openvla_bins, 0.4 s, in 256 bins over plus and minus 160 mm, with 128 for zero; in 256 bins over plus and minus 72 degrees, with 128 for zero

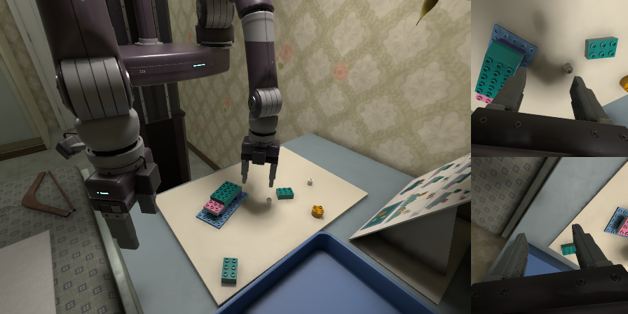R -162 111 381, -1 85 53, 10 -53 84, 64. L 64 64 644, -2 85 52, 98 13 -17, 65. Base. Camera 1269, 1 -85 -53

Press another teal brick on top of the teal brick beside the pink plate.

128 128 128 128 128 128 174 184 136 153 128 107 115 175 128 128 128
